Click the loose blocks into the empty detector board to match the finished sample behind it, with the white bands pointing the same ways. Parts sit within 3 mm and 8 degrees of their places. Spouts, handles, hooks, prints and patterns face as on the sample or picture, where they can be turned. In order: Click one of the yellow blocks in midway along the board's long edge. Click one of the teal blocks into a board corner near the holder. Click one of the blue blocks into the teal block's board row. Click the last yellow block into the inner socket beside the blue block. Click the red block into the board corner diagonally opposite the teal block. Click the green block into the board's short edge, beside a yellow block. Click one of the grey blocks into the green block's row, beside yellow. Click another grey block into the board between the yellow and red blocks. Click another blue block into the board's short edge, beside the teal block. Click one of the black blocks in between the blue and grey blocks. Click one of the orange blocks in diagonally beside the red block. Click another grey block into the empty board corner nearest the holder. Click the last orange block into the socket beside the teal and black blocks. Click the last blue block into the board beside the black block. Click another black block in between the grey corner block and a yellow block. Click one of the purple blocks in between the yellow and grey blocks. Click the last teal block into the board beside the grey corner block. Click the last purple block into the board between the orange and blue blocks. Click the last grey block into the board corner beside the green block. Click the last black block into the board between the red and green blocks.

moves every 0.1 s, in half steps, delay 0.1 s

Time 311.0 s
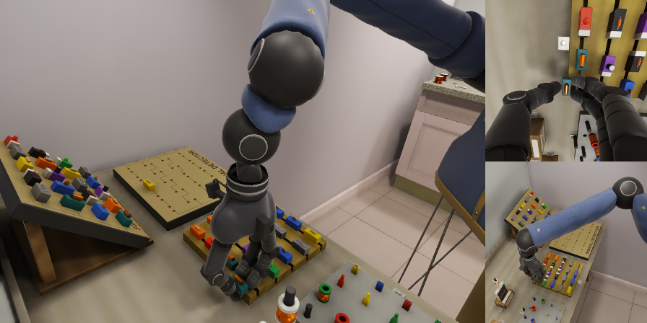C528 R505608347500600500576501565015t500481676i515518678m485519678e535483446

Rt500507497i500495498m500495498
Rt500522489i500483492m500483492
Rt500535479i500473486m500473486
Rt500538476i500470484m500470484
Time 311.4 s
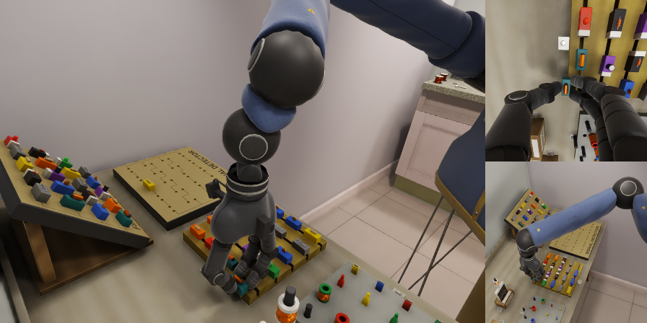C528 R505608347500600500576501565011t500483676i515516678m485516678e535483446

R502496499t500537478
R504486498
R504474498
R502460499
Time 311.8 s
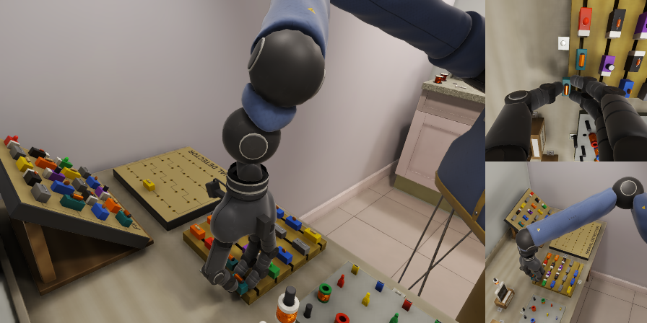C528 R505607347500600500576501565009t500484675i515516677m485516677e535482446

R501452502
R500452518
R499460537
R494474566
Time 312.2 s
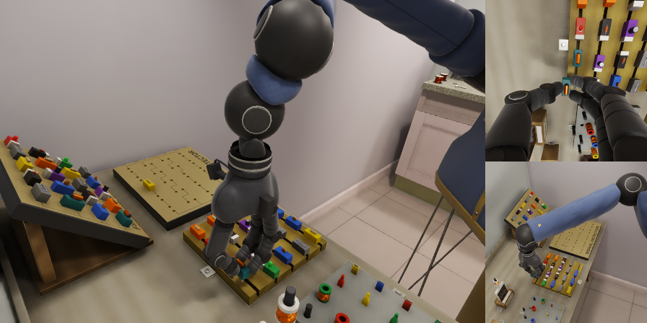C528 R505598348499600500576501565009t500484675i515516677m485516677e537477448

R490490590e503486577
R490496608502498499500
R492498612
R490498613
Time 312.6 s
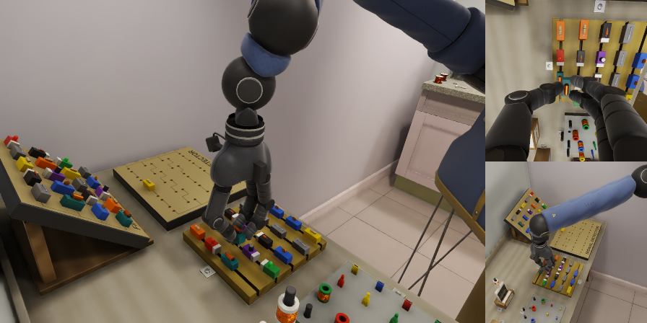C528 R503595367499600500576501566009t500484675i515516677m485516677e539473465

R489498611501500497500
R489498611e518494587
R491498610502498499500
R491496610502498499500
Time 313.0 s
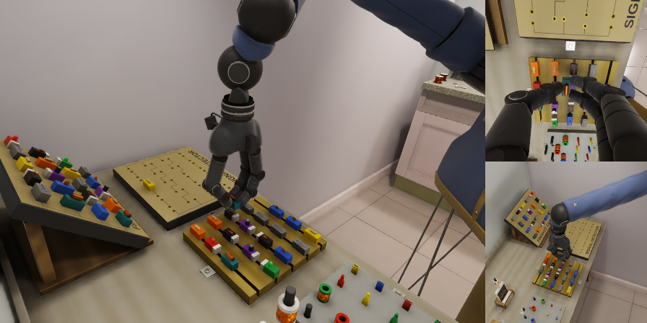C528 R500595392500600500575500566009t500484675i515516677m485516677e542471487

R490498608
R490502604502500499500e524500573
R491510592
R494518564
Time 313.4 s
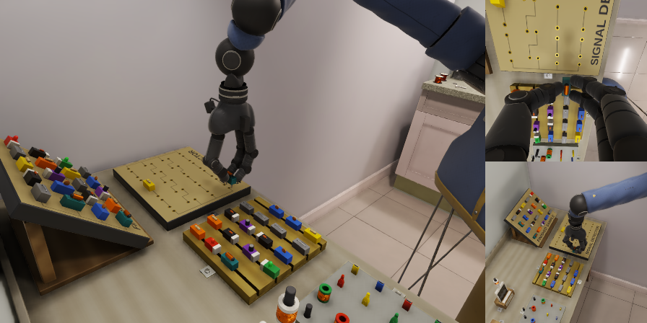C528 R498596416501600500575499566009t500484675i515516677m485516677e548471506

R498528539502498499500
R499526516
R501520502503500501500
R502510499
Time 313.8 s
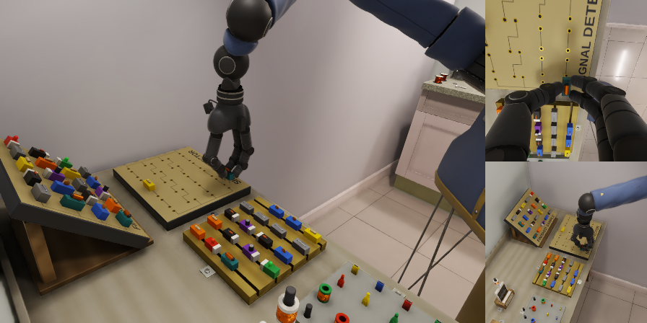C528 R497601426501600500574499567009t500484675i515516677m485516677e549474513

hold
hold
hold
hold
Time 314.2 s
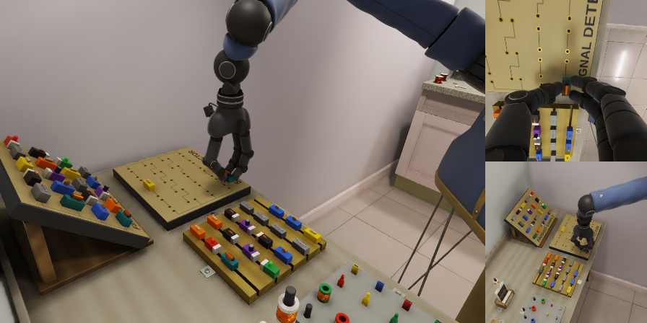C528 R497603426501600501574499567009t500484675i515516677m485516677e549474512

hold
R503496496
R502496495
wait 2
Rt500535479i500469484m500469484
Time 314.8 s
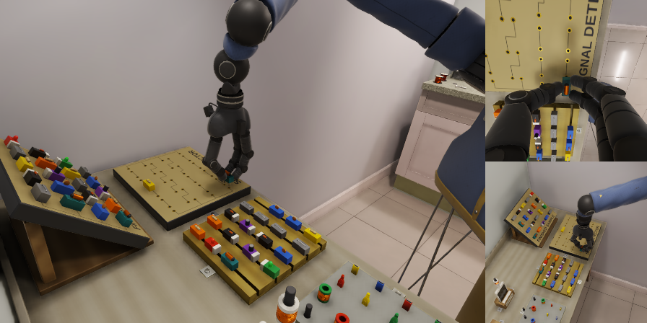C528 R497602426501600501574499567009t500484675i515515677m485516677e548474512

hold
R502500499
R502502499499502498500
R500506500
R500510500
R502510499
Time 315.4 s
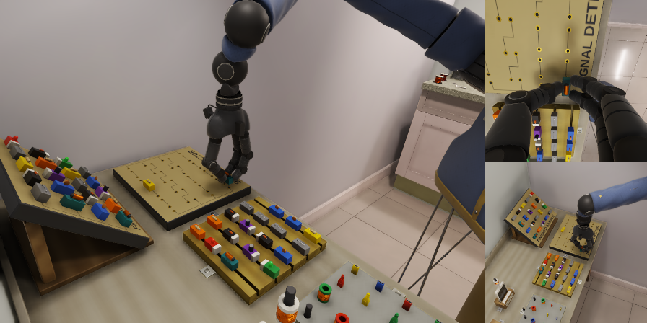C528 R497604426502600501575498566009t500484675i515515677m485516677e548475512

hold
hold
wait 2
R501508497
R502520499
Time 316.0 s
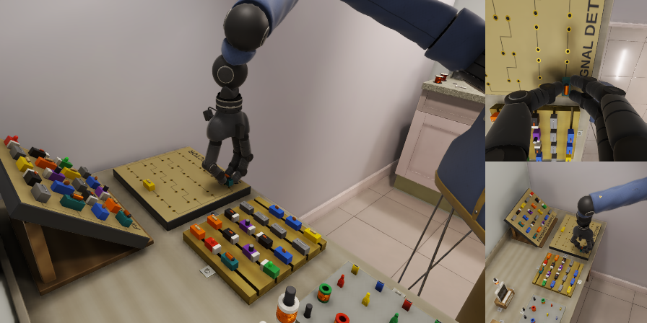C528 R497605426502600501575498566009t500484675i515515677m485516677e548476512

R502524499
R504522500
R504528500e492516493
R503530501502500499500t500536478i500470485m500470485
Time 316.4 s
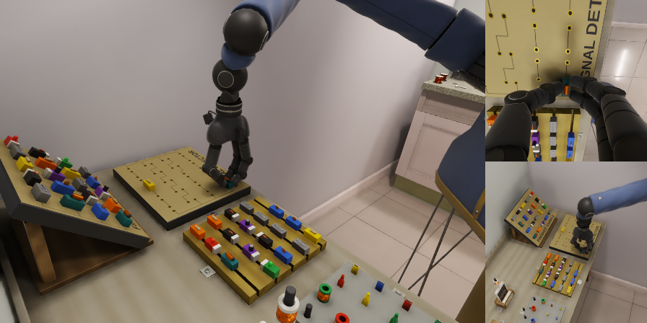C528 R497608426501600501575499566009t500484675i515515677m485516677e547478512

R503532501
R503530501
R503518501
R503506501
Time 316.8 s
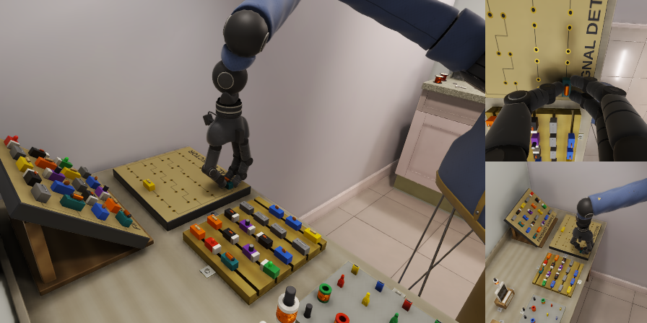C528 R497608426502600501575498566009t500485674i515516677m485516677e547478511

R502498499
R504494498
R504492498
hold
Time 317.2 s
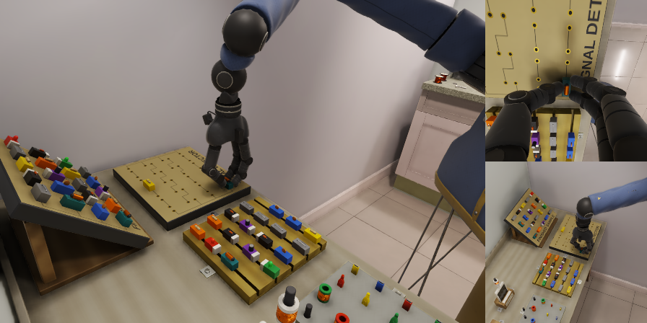C528 R497608426502600502575497566009t500484674i515516677m485516677e547477511

hold
R502494499t500520491i500484494m500484494
Rt500501500i500499500m500499500
Rt500499500i500501500m500501500
R502494499t500499499i500502499m500502499
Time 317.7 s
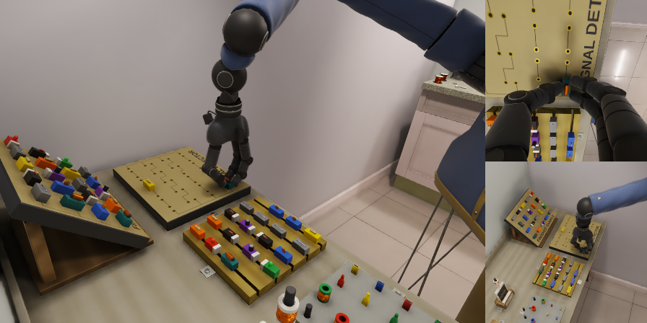C528 R497607426502600501575498566011t500483675i515516678m485516678e547477511

R501486497t500500499i500501499m500501499
R501476497
R503468496i500501500m500501500
R506464495t500499501i500502501m500502501
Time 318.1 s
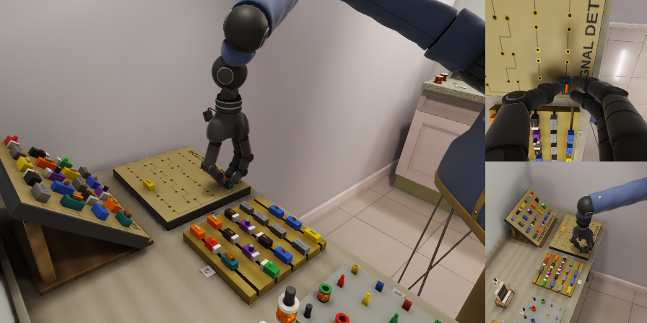C528 R497605426502600501575498566014t500482675i515518677m485518677e548476512

R519470484t500497502i500503501m500502501
R534482469m500502501
R552490448t500497501e495492482
R571494432498500501500e492494475
